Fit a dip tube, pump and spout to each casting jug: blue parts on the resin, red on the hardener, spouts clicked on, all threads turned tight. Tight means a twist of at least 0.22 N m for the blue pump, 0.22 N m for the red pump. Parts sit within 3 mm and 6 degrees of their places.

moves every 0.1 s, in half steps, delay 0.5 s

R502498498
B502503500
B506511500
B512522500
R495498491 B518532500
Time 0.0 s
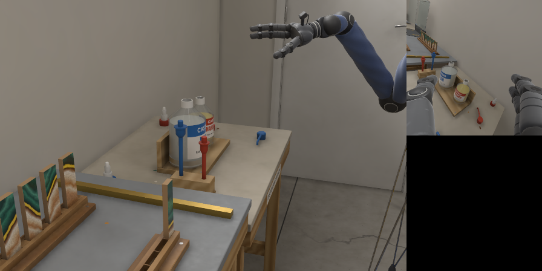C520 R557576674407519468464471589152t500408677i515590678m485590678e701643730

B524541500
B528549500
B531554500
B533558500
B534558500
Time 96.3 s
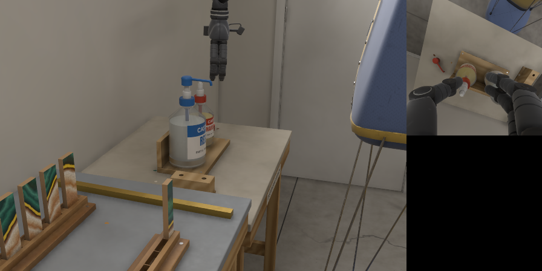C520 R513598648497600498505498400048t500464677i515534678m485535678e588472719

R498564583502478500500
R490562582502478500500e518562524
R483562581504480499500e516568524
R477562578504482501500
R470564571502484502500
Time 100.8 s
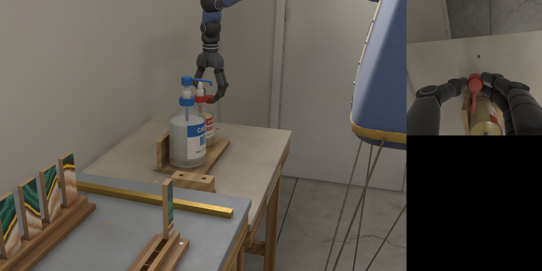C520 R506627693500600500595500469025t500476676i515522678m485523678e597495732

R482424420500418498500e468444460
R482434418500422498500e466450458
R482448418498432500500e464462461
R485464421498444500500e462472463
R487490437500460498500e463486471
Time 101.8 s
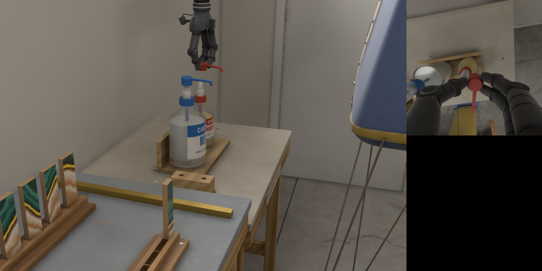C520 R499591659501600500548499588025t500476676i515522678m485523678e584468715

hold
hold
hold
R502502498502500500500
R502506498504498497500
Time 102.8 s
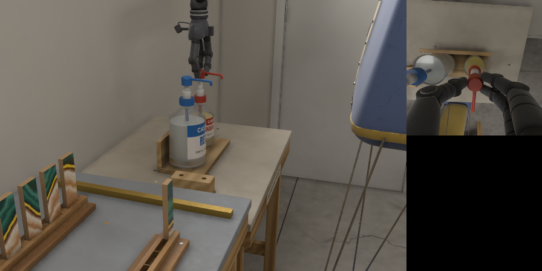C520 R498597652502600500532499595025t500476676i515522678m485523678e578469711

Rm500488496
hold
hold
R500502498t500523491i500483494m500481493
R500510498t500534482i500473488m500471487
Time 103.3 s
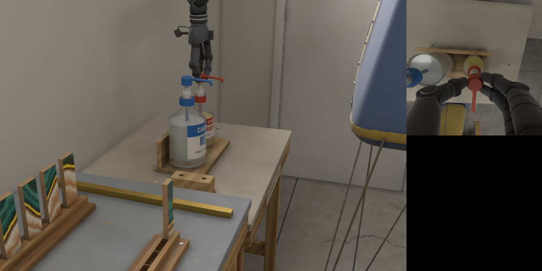C520 R498600652503600502531497595025t500476676i515522678m485523678e576470710

R502514498t500536481i500471487m500470486
R501514496t500536481i500471487m500469486
R502516498
R502520498m500468486
R502524498m500470487
R502524498
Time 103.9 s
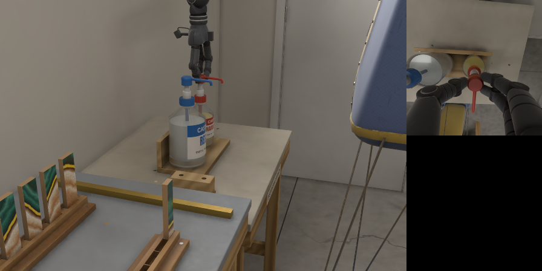C520 R498602652503600502531497595023t500477675i515522677m485523678e575472711

R502524498
hold
hold
R502514500
R502504500
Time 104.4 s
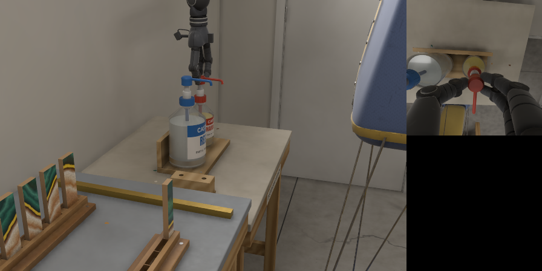C520 R498603652503600502531497595022t500478675i515522677m485523677e574472710

R504498499
R504494497
R502492498
hold
hold
R502496498t500519493i500485495m500484495
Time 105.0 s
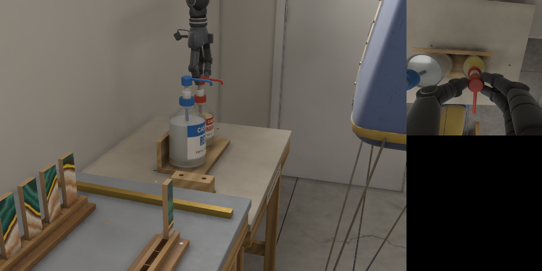C520 R498603652503600502531497595022t500478675i515521677m485523677e574472710

R502498498t500500499i500499500m500499500
Rt500499500i500501500m500501500
R502500498t500498500i500502500m500502500
Rt500498500i500503500m500503500e500500500
Rt500496500i500506500m500505500
Rt500494501i500506500
hold
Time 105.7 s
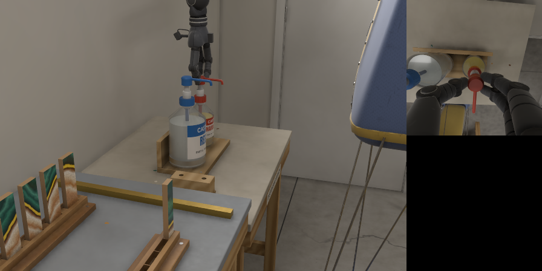C520 R498602652503600502531497595024t500476675i515522678m485524678e575472711

R502494498t500495501i500505500m500504500
R502480498t500494500i500506500m500506500
R501462496t500495500
R509450493
R521448491
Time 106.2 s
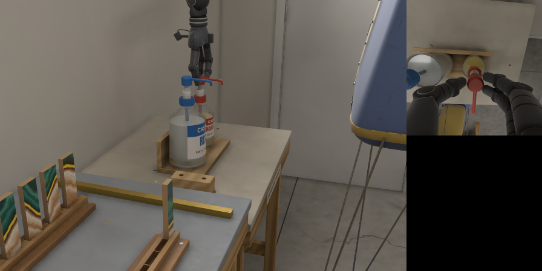C520 R498603652503600502531497595035t500471676i515528678m485529678e575471710

R540444486
R554440482e542468508
R558442480e544468508
R554448480e540474508
R542460484e531482506
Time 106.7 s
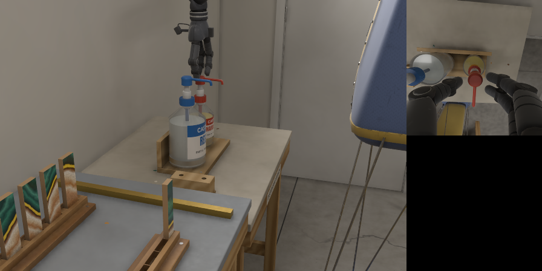C520 R499595652503600502531497595049t500463676i515535678m485535678e579467711

R529472488
R513484492
R503494495
hold
hold
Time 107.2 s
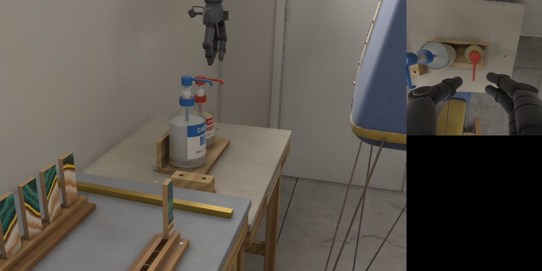C520 R511582648502600502531497595050t500463676i515535678m485535678e588460712

hold
hold
hold
hold
hold
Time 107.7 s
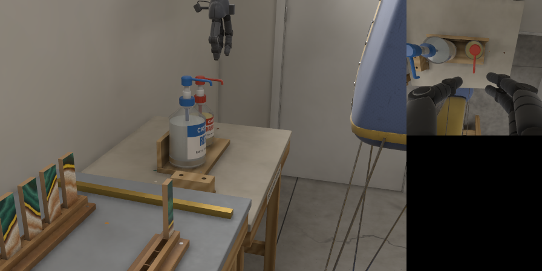C520 R514579647503600502531497595050t500463676i515535678m485535678e591458712

hold
hold
hold
hold
hold
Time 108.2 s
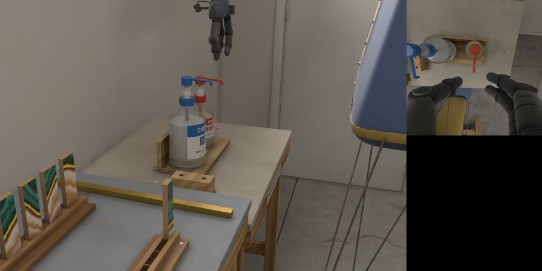C520 R514579647503600502531497595050t500463676i515535678m485535678e591458712

hold
hold
hold
hold
hold
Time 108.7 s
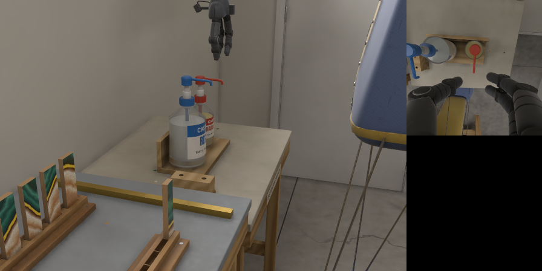C520 R514579647503600502531497595050t500463676i515535678m485535678e591458712

done
